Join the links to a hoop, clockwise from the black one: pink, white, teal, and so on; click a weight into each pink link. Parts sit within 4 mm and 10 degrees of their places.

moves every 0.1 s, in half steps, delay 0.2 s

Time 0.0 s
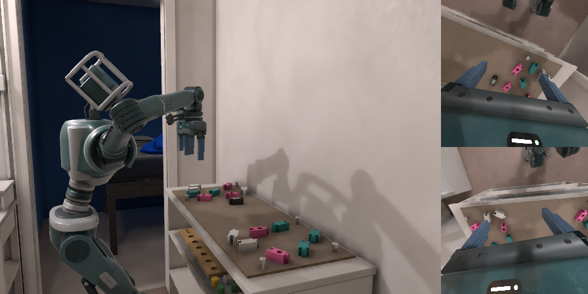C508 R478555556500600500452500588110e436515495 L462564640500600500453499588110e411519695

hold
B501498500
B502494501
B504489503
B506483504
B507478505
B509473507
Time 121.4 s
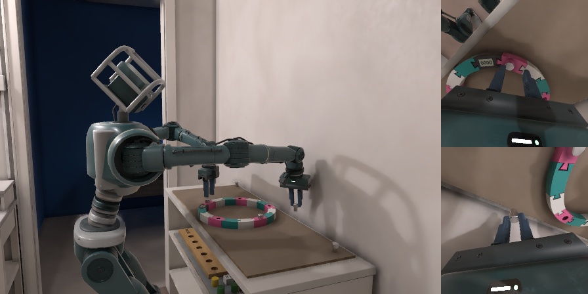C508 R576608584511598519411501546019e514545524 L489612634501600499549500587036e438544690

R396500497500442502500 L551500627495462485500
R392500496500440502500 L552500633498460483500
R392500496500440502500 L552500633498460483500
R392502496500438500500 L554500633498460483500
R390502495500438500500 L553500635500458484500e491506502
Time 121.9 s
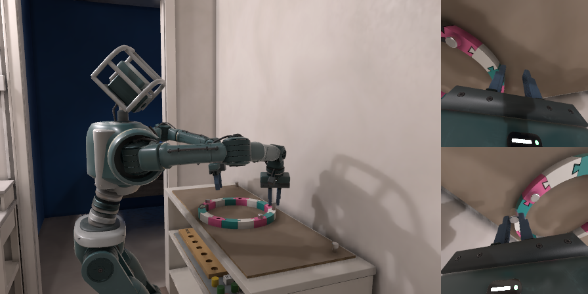C508 R552607583501598522400501501019e513541507 L501612664514599497520500598036e425546697

R390502495500438502500 L553500637502458482500e504502499
R393502494500438502500 L553496635504460482500e516502493
R393508494500438502500 L553498635506460483500
R399514493500442502500e499500496 L550500630506462483500
R411518494500450502500 L544504615506466485500
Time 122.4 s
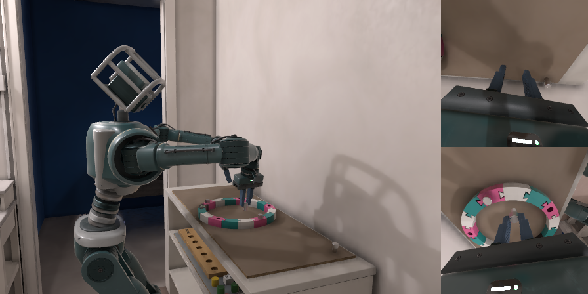C508 R523608582489597519415501447019e511541499 L515612700529596505482501598036e424548698

R427516496500458500500 L538506595505472489500
R449512497500470500500 L526506564506480493500
R470506497500482502500 L518502537505488495500
R486502499 L509500514
R496500501500498500500
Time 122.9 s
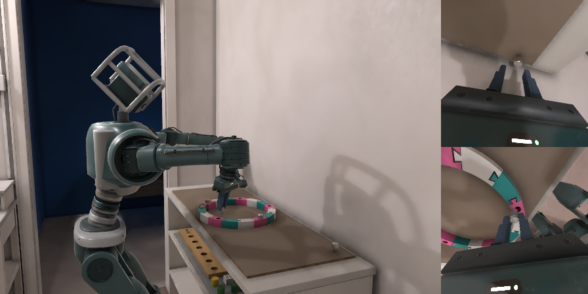C508 R501611580482597513445501416019e511542499 L525613728536592518455500589036e435552692

hold
hold
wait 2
R500498500
R498498498
hold
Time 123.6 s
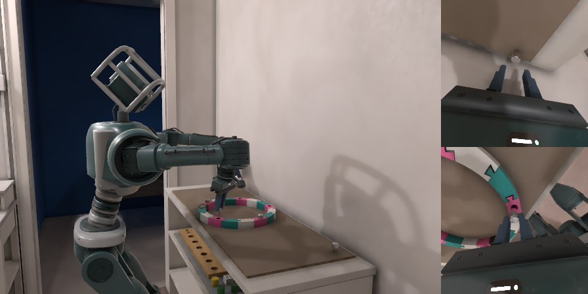C508 R499611580481597512448500415019e512542500 L526613730537591520453500588036e436553691

hold
hold
R500508502 L502500500
R498518502
R498522502 L502510500
R500520500 L500520500
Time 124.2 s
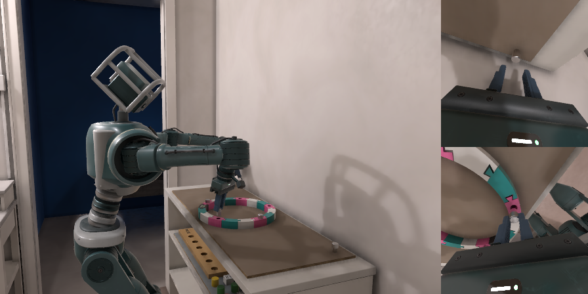C508 R499612580481597512448500415019e511542500 L526613730537591520453500588036e437553691

R500520500 L500526500
R500522500 L500526500
R500524500 L500526498
R498524502 L500522500
R498524502 L502518500
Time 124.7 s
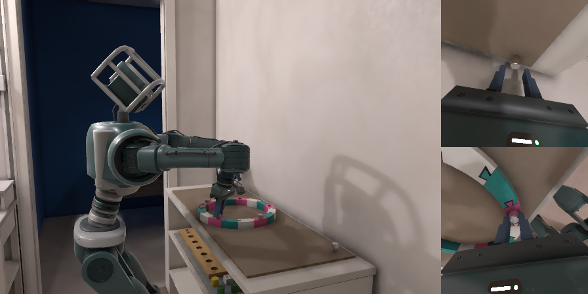C508 R499618580481597512448500415019e512545500 L526618730537591520453500588036e437555691

R498528502 L502514500
R498528502 L502508500
hold
hold
hold
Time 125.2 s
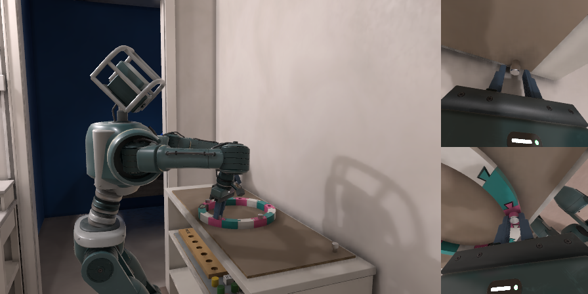C508 R498619580481597512448501415019e512546501 L526622730537591520453500588036e438557690

hold
hold
L503502503
hold
L504504501
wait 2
R500516500
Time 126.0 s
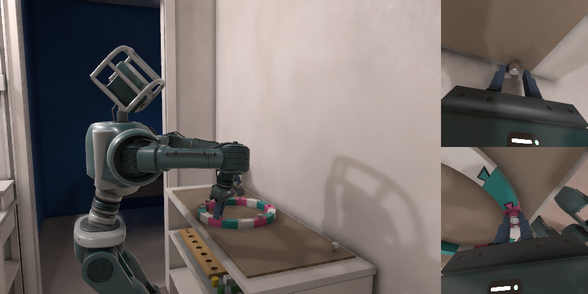C508 R498619580481597512448501415019e512546501 L526622730537591520453500588036e439557689

R502508500
R502500500
R500496500
R500494498
hold
R500498500
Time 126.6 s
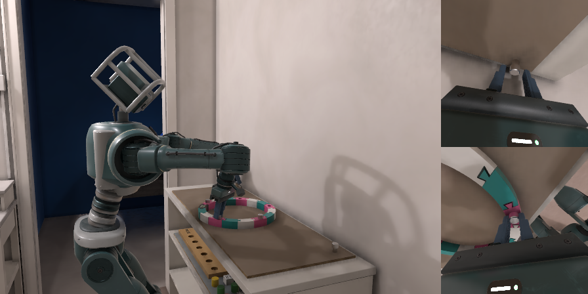C508 R499619580481597512448500415019e512546501 L527622730537591520453500588036e439558689

hold
hold
R500502500
R500506500
hold
R500502500500500500517 L500500500500500500474
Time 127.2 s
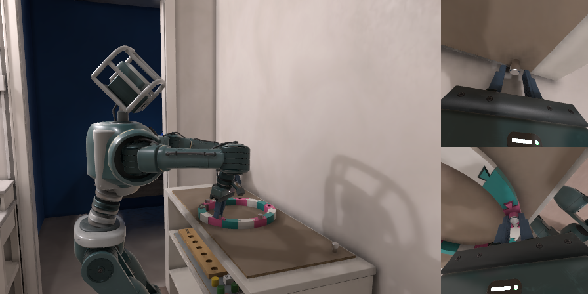C508 R499619580481597512448500415019e512546500 L527622730537591520453500588036e439557689

hold
hold
hold
hold
hold
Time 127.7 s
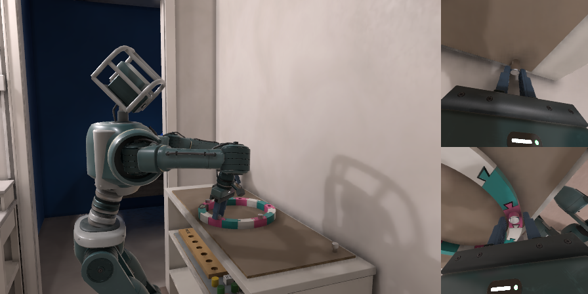C508 R499619580481597512448500415036e512546501 L527622730537591520453500588019e439557689

L500498500
R500492500 L500484500
R500482500 L500466500
R500472498 L500446500e494468507
R503466497 L499438496
R517472489498498498500 L500448482
R536484476497494495500 L499468467
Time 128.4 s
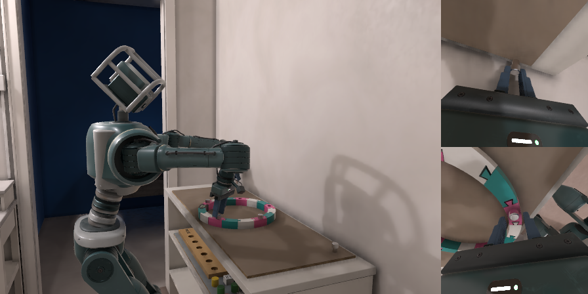C508 R499616580481597512448500415036e512544500 L527615730537591520453500588019e438554690

R565492459495490493500 L498484446
R589496444494486490500 L499494424498500500500
R610500431492482488500 L499500405
R625500422493480486500e487492468 L500500393e490482506
R629500419493480484500 L501500389e500482500
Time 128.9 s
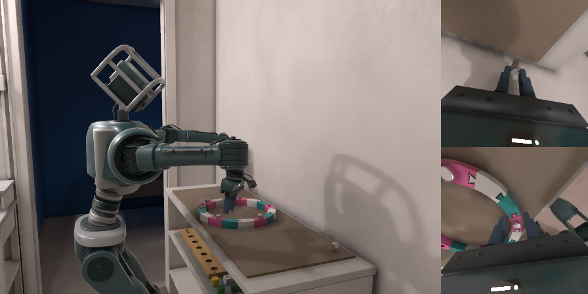C508 R512611572485599508454500411036e510542494 L526607719537591520453500588019e432549694

R631500419494480482500 L499500389e509488496
R631500421494480482500 L499500389e516488491
R631502421494480482500 L499502389
R631502419494480480500 L499502387
R631500421496480481500 L501500389
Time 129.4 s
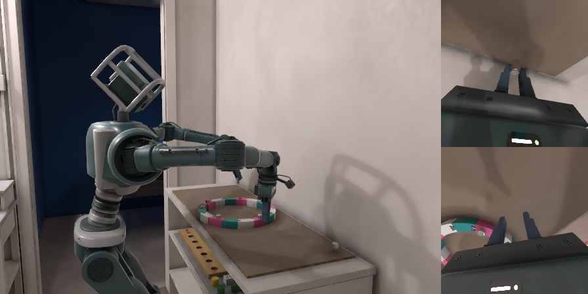C508 R546612551498600500471500404036e507541488 L526607690537591520453500588019e432545694

R630500423496480481500 L500504391
R628502425496480481500 L499510395e542496471
R613506438498482481500 L499516407
R592510449499486485500 L499516424
R565508466498490489500 L499512449
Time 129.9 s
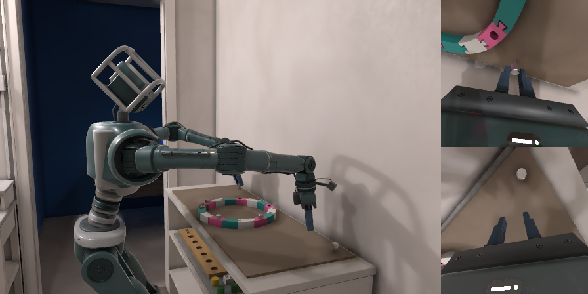C508 R581612529514599497489499401036e509545492 L526608660537591519453500588019e441544688

R541506481500494492500 L501506469500500500500
R520502494 L499500485
R506500499
L500500500
hold
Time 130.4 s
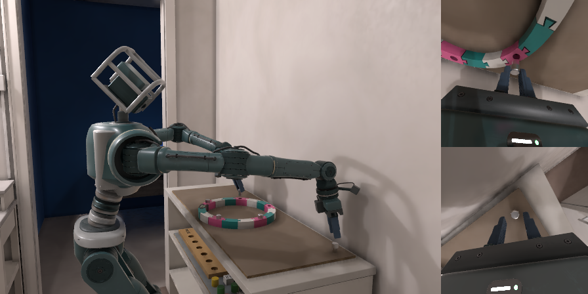C508 R596613520522598498497499400036e512549500 L526610648537591520453500588019e447545683

hold
L500508500
R500502500500498500500 L500518500
R502510500 L502522500
R502520500 L502520500
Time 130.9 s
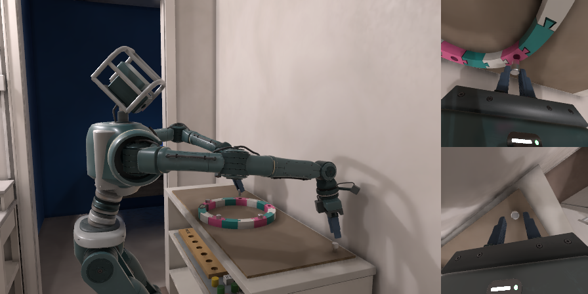C508 R596613520523597498497499400036e512549500 L526611648537591520453500588019e447545683

R500526500 L500520500
R500526500 L500522500
R500526502 L502524502
R500524502 L502522502
R500518500 L502524502
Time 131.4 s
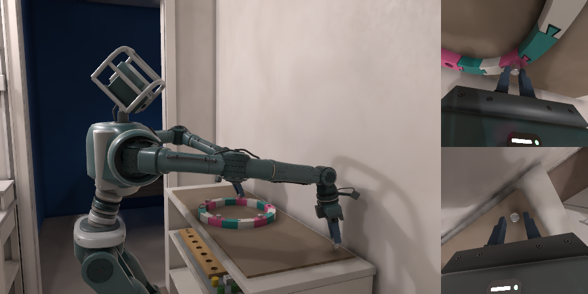C508 R596618520522597498498499400036e512552501 L526617648537591519453500588019e448549683

R502514500 L503530503e505506495
L502530502
hold
hold
hold
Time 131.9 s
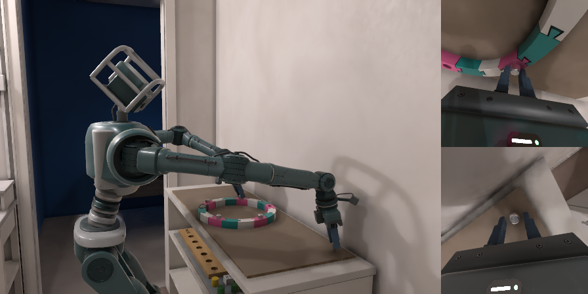C508 R595622520523597498498499400036e512554502 L526618648538590520453500588019e448549682

hold
R504502501
R506504501
hold
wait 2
L498520502
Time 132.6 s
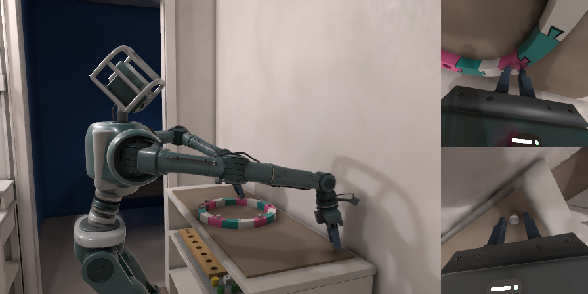C508 R596623520523597498498499400036e512554503 L526618648538590520453500588019e448549682

L496510501
L494502499
L494496499
hold
hold
hold
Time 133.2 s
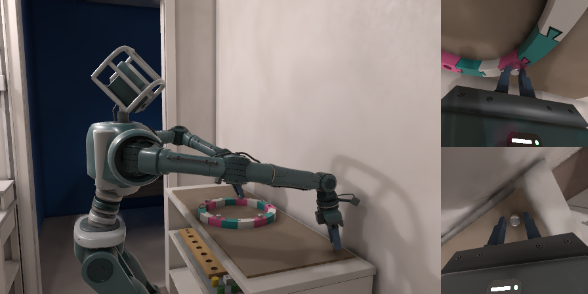C508 R596623520522597498498499400036e512554503 L526618648537591520453500588019e448548683

hold
L500498500
hold
L498498498
hold
L500498500
hold
L500500500
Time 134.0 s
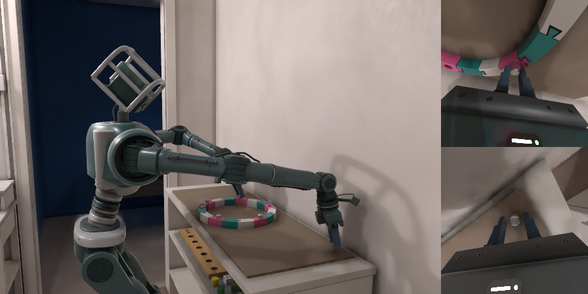C508 R596623520523597498498499400036e512554503 L526617647537591520453500588019e448548683

L500504500
L500506500
hold
R500500500500500500474 L500502500500500500517
hold
hold
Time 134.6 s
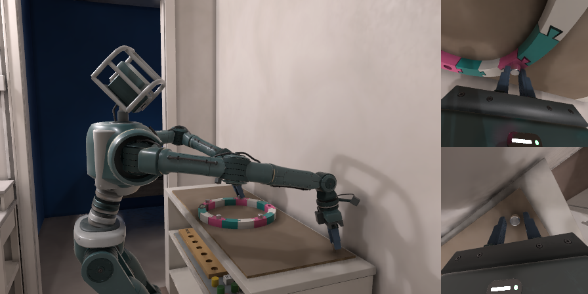C508 R596623520522597498498499400035e512554503 L526618648537591520453500588020e448548683

hold
R500498500 L498498500
R500484500 L498492500
R500464500 L500482500
R498444500 L500474500
